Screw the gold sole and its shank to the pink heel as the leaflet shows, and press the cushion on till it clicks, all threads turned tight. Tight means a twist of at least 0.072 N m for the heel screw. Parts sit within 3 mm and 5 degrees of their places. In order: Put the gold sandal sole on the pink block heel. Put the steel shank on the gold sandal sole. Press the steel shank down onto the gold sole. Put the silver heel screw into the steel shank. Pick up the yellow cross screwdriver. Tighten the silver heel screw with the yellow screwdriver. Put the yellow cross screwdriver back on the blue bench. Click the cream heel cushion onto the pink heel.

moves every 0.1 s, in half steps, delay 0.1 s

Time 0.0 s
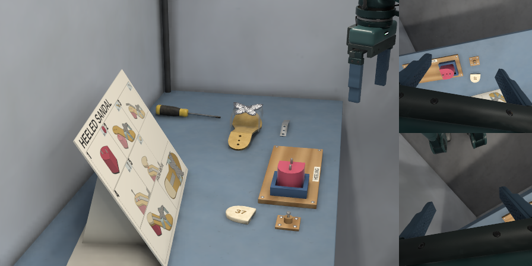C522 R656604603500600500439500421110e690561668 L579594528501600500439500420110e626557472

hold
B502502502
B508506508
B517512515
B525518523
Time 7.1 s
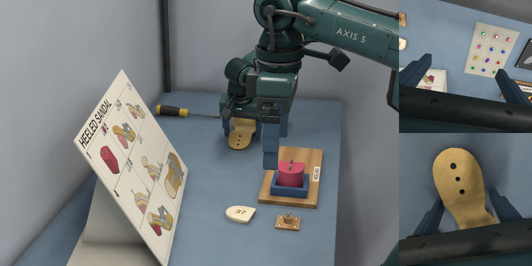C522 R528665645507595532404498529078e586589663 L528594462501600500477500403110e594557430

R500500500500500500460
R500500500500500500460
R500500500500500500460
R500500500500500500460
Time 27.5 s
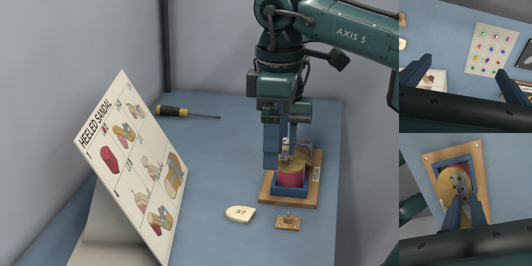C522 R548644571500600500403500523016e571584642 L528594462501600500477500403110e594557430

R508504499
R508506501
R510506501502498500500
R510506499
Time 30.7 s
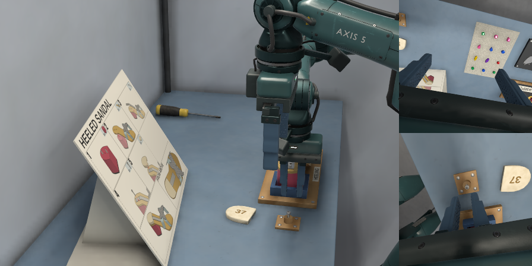C522 R545651531501600500402500522020e564589603 L528594462501600500477500403110e594557430

R500520496
R500510500
hold
hold
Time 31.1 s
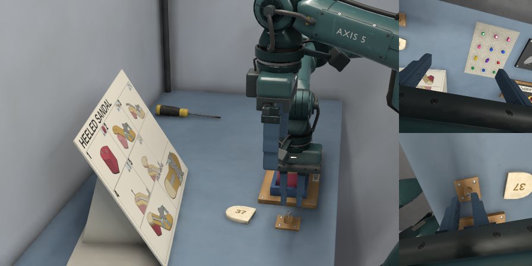C522 R545654530500600500402500522020e564591602 L528594462501600500477500403110e594557430

R498504502
R496508504500502500500
R495516507
R497522506500502500500
R496524504
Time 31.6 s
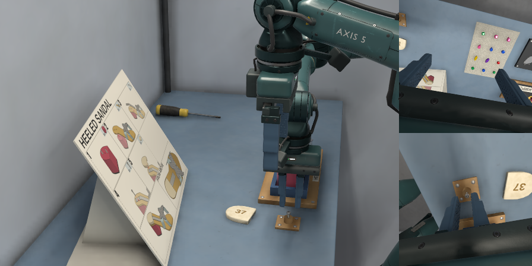C522 R545656531500600500403500523020e564591603 L528594462501600500477500403110e594557430

R498524502
R498518500
R500510500
hold
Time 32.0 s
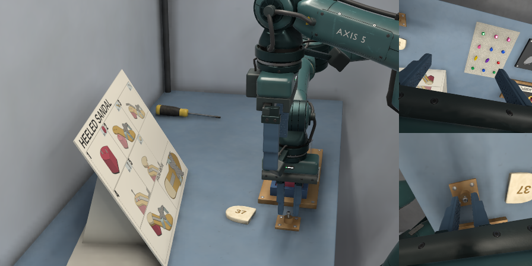C522 R544661532500600500403500523020e564594603 L528594462501600500477500403110e594557430

hold
R500500500500502500480
hold
R500500500500500500500
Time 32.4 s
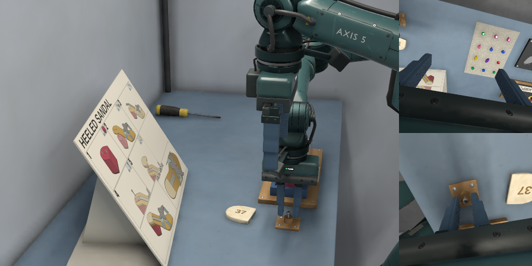C522 R544661532500600500403500524020e564594603 L528594462501600500477500403110e594557430

hold
hold
hold
hold
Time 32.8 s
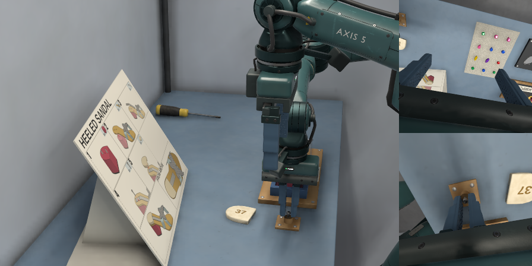C522 R544661532500600500403500524009e564594603 L528594462501600500477500403110e594557430

hold
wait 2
R500494500
R500486502
R500472504
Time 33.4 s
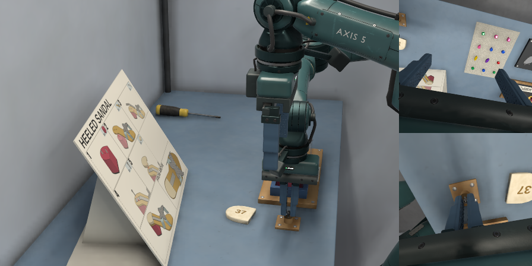C522 R544660531500600500403500524008e564594603 L528594462501600500477500403110e594557430

R501458508
R502442520
R505432536
R510424559500498500500
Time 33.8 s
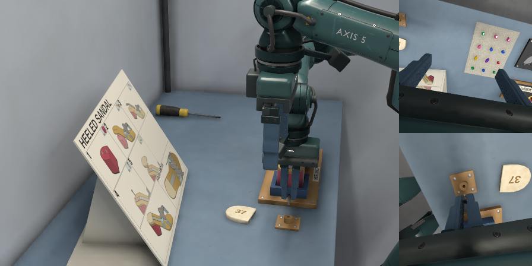C522 R545650535500600500403500524008e564589606 L528594462501600500477500403110e594557430

R513426579
R515446593
R515468599500498498500
R517494593
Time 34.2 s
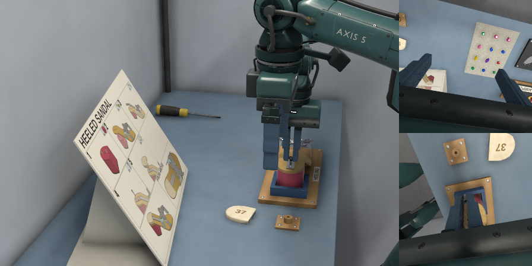C522 R548636554499600499402500522008e566581628 L528594462501600500477500403110e594557430

R514510581
R510518559
R507516535502498500500e513498533
R503510516e505496512
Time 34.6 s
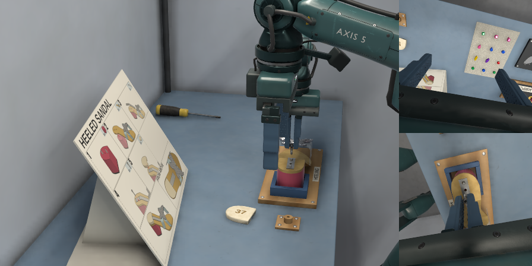C522 R550639567500600499402500521008e570581640 L528594462501600500477500403110e594557430

hold
hold
hold
hold
R500504498500502500500
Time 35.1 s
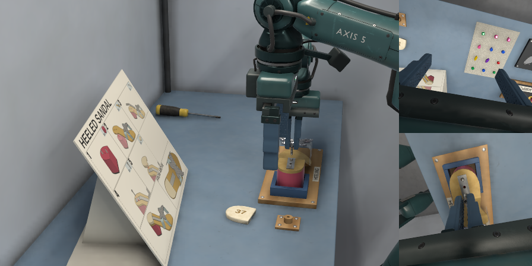C522 R550639568500600500402500521008e571581640 L528594462501600500477500403110e594557430

R500508496
R497510494
R497508494500502500500
R497508494
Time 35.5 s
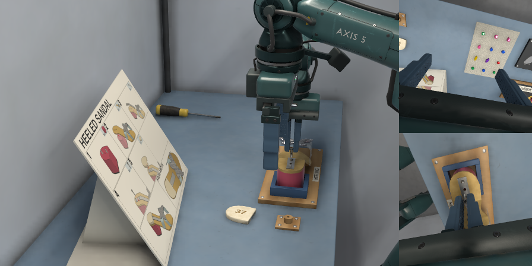C522 R550641567500600500402500522008e570582639 L528594462501600500477500403110e594557430

R499508494
R500510496
R500510498500502500500
R500512500
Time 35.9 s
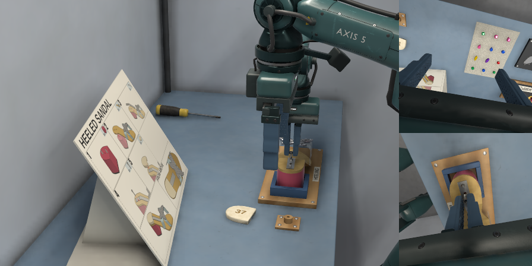C522 R550643566500600500403500523008e570583638 L528594462501600500477500403110e594557430

R500512500
R500510500
R500510500
R500510500
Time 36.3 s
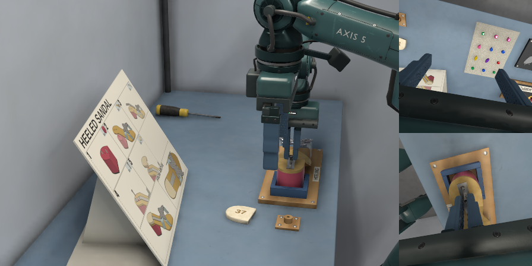C522 R550645566500600500403500523008e570584638 L528594462501600500477500403110e594557430

R500510500
R500510500
R500512500
R500512500
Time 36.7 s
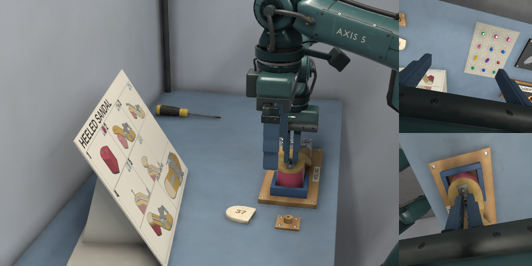C522 R550647566500600500403500523008e569585638 L528594462501600500477500403110e594557430

R500510500
R500500500
hold
hold
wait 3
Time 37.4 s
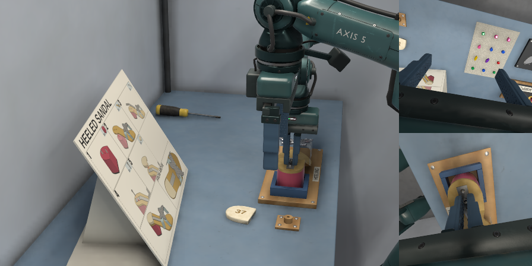C522 R550648566500600500403500523008e569586638 L528594462501600500477500403110e594557430

R500500500500500500511
hold
hold
hold
hold
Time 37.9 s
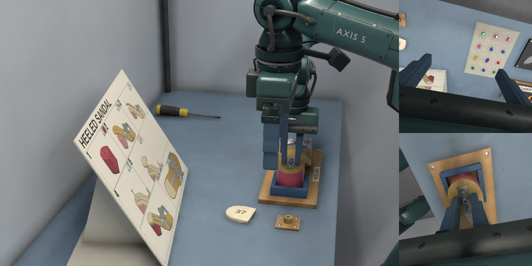C522 R550648566500600500403500523019e569586638 L528594462501600500477500403110e594557430

R500496500
R500490500
R500480500
R500472500
R500466500
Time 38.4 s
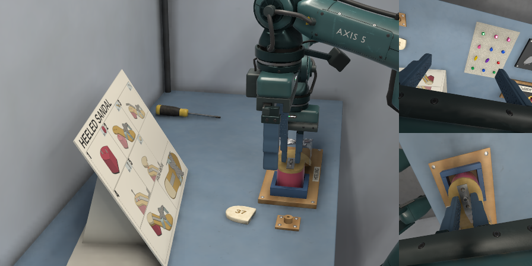C522 R550645566500600500403500523019e570584638 L528594462501600500477500403110e594557430

R498466500
R498472500
R500482500
R500492500
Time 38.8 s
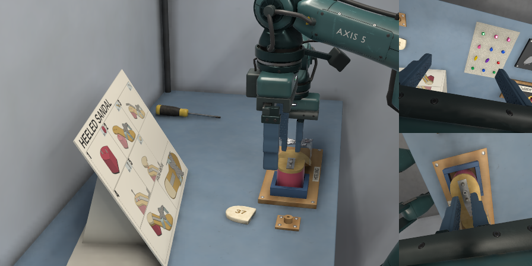C522 R549639566500600500403500523019e570581638 L528594462501600500477500403110e594557430

hold
hold
hold
B500498500
B502494500
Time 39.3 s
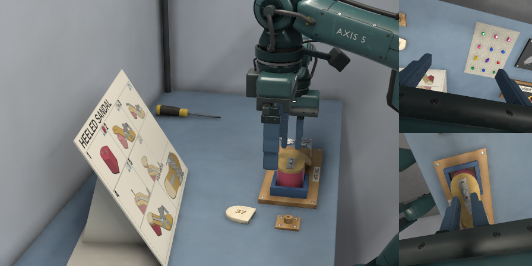C522 R549638566500600500403500523019e570581638 L528594462501600500477500403110e594557430

B503489499
R500500502 B504483499
B505479499
B507475499
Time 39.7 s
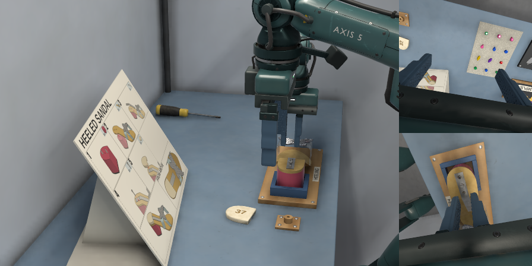C522 R549638571500600500403500524019e570581643 L528594467501600500476500403110e594557435

B508471498
B508468498
B509465498
B509464498
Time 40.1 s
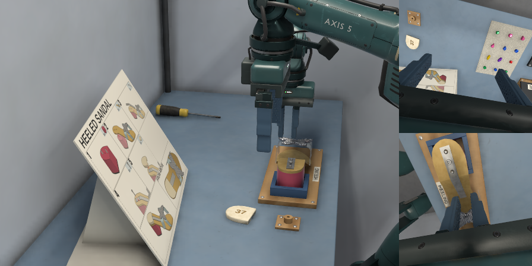C522 R549638583500600500403500524019e570581655 L528594480501600500476500403110e593557447

B510462498
B509462497
B509462497
B509464498
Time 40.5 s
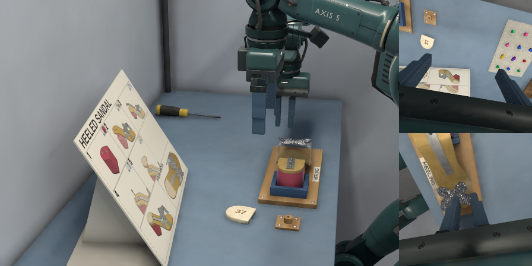C522 R550638603500600500403500525019e571581677 L527594499501600500475500403110e592557468

B509466499
B509469498
B508471498
B506475498
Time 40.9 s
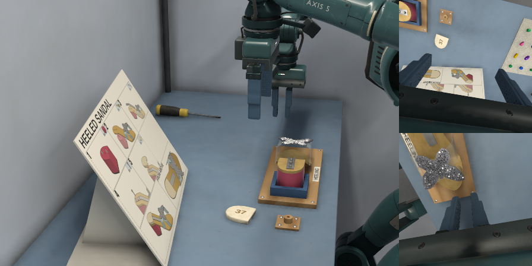C522 R550638618500600500403500525019e572581691 L526594515501600500475500403110e591557483

B505479499
B504484499
B503489500
B501494500
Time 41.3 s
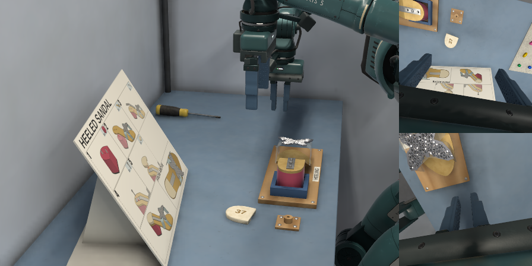C522 R550638627500600500403500526019e572581699 L526594524501600500474500403110e591557491

hold
hold
hold
hold
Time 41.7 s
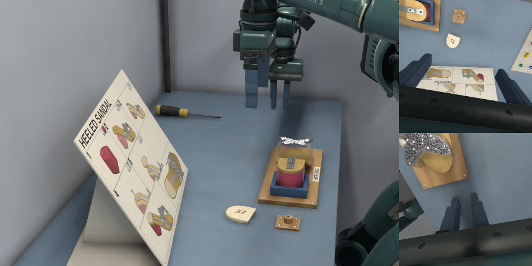C522 R550638628500600500403500526019e572581699 L527594524501600500474500403110e591557491

hold
R490504499500506500527 L497502506502494500460
R474510500500512502500 L491502515502484500460
R453518508500524504500 L485504530504470502460
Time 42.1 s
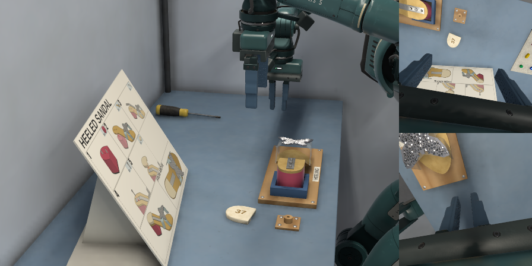C522 R549639628500600500404500528024e572581699 L526595525501600501477501403104e591557491

R434524520501538508500 L480508544508458501460
R417526540499550510500 L479510554510448501462
R407524559499558512500 L479510556512442501500
R407522575499562512500 L483510560514438499500
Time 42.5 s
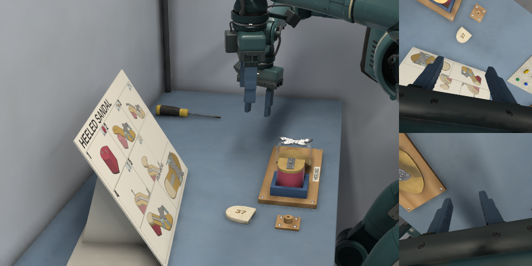C522 R534644634494600501417495555046e572583699 L522596535499600506510506401069e588551495

R411520583497562512500 L489510559514436497500
R418518586495560513500 L495510557514438497500
R420514590495558514500 L501510552514440497500
R422512594495558514500 L507510552516440495500
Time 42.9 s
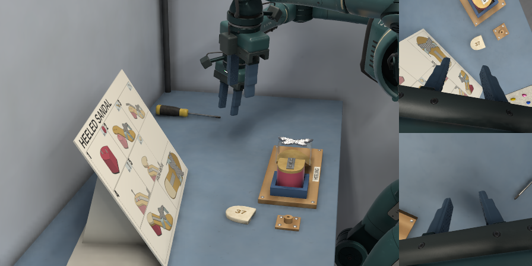C522 R513648654486599504455490589046e574587705 L520599548496599515558515420053e586545500

R425512595493558513500 L513510551515440493500
R425512595491558513500 L521510550515440493500
R427510597491556515500 L527510550515438491500
R434514589491550515500 L533510547517438488500
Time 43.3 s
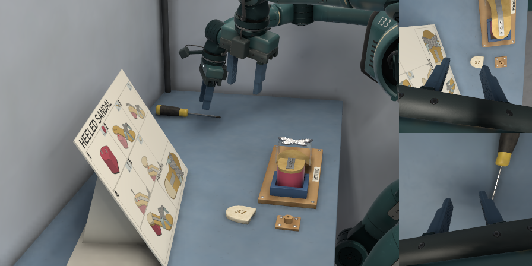C522 R499651672480598505492493599046e575589706 L523601558493597522585518450053e587542501

R441518576493542513500 L536510543517442488500
R453524555495532509500 L538508539515446489500
R467526535497520506500 L535508535513452489500
R481522516 L528506523511466491500e514500495
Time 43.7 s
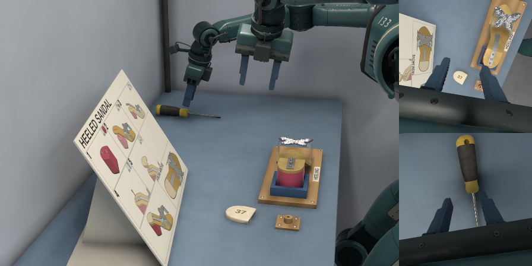C522 R488656687474596507522499598046e574594704 L532603568490595530599512495053e594538503

R490518505500502502500 L519504514507480493500e505512487
R496508498 Le499510492
L502500502
L500500502500500500500
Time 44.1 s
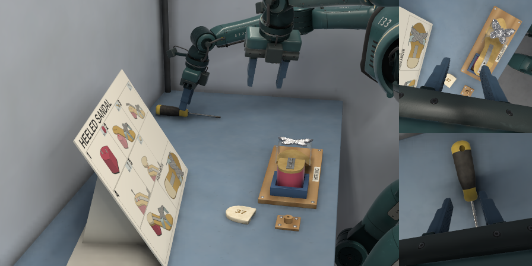C522 R487658688474596508523499597046e573595702 L534603570490594532599509504053e594539501

hold
hold
hold
R500502502
R498506504
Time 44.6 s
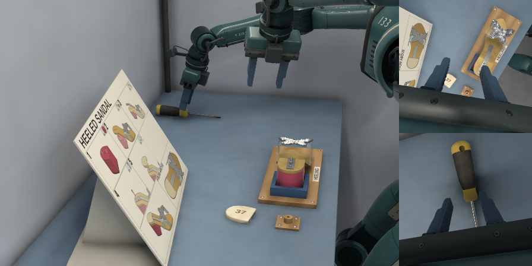C522 R487658688473596508523499597046e573595702 L534603570490594532599509504053e594539502

R499508508500502498500
R499508508
R499508508
R499510506
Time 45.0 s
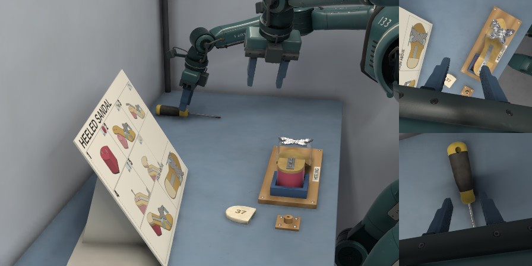C522 R486660690474596508524499597046e573596702 L534603570490594532599509504053e594539502

R498510502
R498512500
R496512500
R496510502
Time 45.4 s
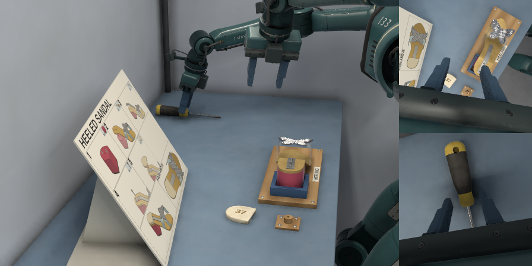C522 R486662690474596508524499597046e573597701 L534603570490594532599509504053e594539502

R496510500
R496512500
R498512500
R498510502
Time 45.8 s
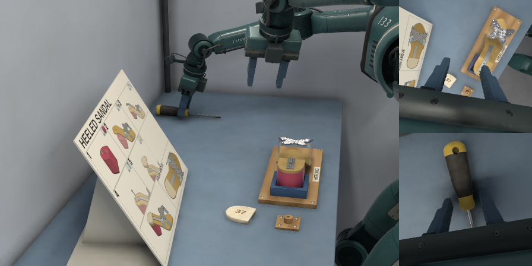C522 R485665691474596508524499597046e572599699 L534603570490594532599509504053e594539502

R496510502
R498508500
hold
R500500500
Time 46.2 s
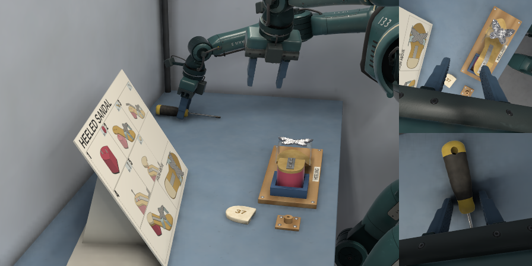C522 R485666691474596508524499597046e572600698 L534603570490594532599509504053e594539502

R500500500500500500460
R500500500500500500460
R500500500500500500460
hold
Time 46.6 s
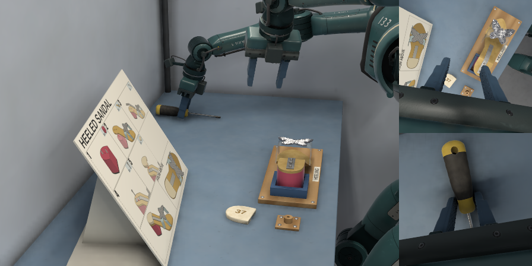C522 R485666691474596508524499597027e572600698 L534603570490594532599509504053e594539502

hold
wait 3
R498494500
R500484500
R501468494500498500500
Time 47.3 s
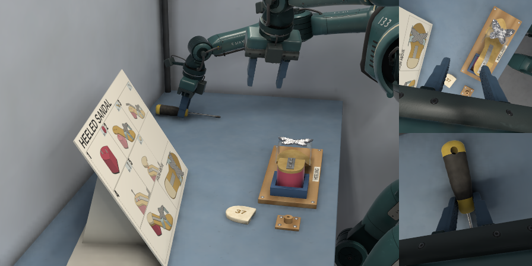C522 R485665691474596508524499597027e572599698 L534603570490594532599509504053e594539502

R505458487498494500500
R513456469492484497500
R521458448486472495500
R532466417478456496500
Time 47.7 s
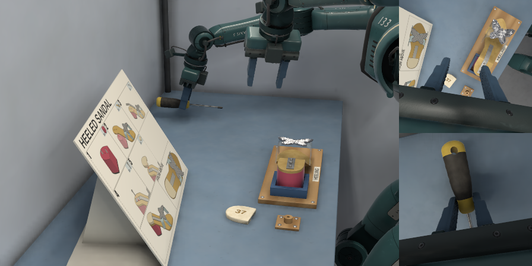C522 R487656684475597499512504599027e573595702 L534603570490594532599509504053e594539502

R542472396474446496500
R546476385470442497500
R546478385468442501500
R546478389468444505500
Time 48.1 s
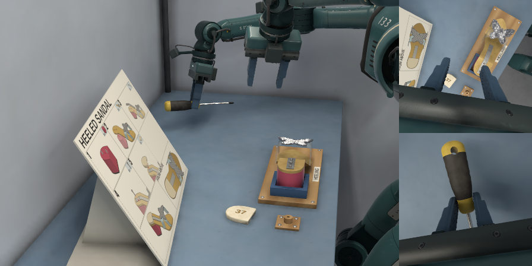C522 R496651661482594471472524593027e575597706 L534603570490594532599509504053e594539502

R546476389467444509500
R548474385463444513500
R547472381461444518500
R546472385462448520500
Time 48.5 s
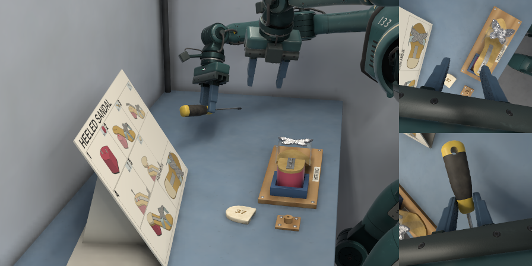C522 R506645637492581442435540565027e576603705 L534603570490594532599509504053e594539502

R546472389462452522500
R546472391460454526500
R544470391458456528500
R546468389457460532500
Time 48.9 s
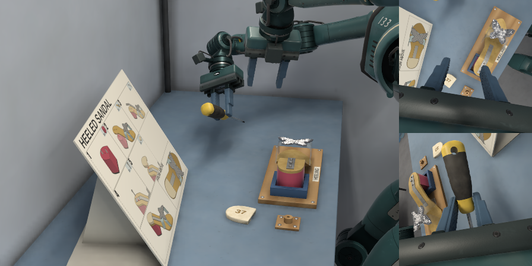C522 R514640617501564423414540531027e576610701 L534603570490594532599509504053e594539502

R548468387453462535500
R548468389451466537500
R545468397453470537500
R541470406457476534500
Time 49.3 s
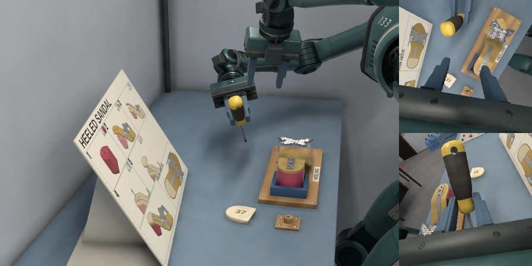C522 R525632590513532406402516492027e577625687 L534603570490594532599509504053e594539502

R536474416461480530500
R526482439472488523500
R517488464483494514500
R507494485493498507500
